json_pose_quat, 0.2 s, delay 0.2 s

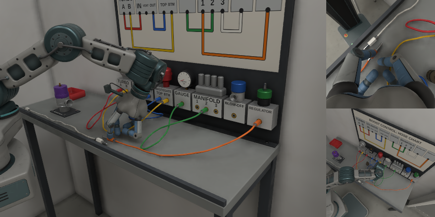R 458 2 18, -38 34 -86, 92 22 -32, 32, tips 0 -31 160, 1 0 151, 0 20 124, -21 0 124. Base. Camera 61 -771 431, 57 74 -36, 78 -63 -5
{"arm": {"position": [0.458, 0.002, 0.018], "rotation": [0.265, -0.626, -0.734, -0.007], "gripper": 0.032, "thumb": [0.000, -0.031, 0.160], "index": [0.001, 0.000, 0.151], "middle": [0.000, 0.020, 0.124], "ring": [-0.021, 0.000, 0.124]}, "base": [0.000, 0.000, 0.000]}

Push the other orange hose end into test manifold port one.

{"arm": {"position": [0.459, 0.004, 0.018], "rotation": [0.262, -0.625, -0.735, -0.011], "gripper": 0.027, "thumb": [0.000, -0.026, 0.161], "middle": [0.000, 0.021, 0.125], "ring": [-0.020, 0.000, 0.124]}, "base": [0.000, 0.000, 0.001]}
